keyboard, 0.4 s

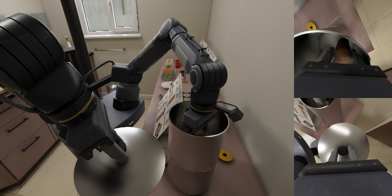R -71 243 201, 35 93 14, 36 0 -93, 31. L 147 377 343, 0 100 0, -77 0 -63, 58. Base. Camera 1445, -3 52 85, 100 5 0

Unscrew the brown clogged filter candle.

R> x31 L> d1 x40
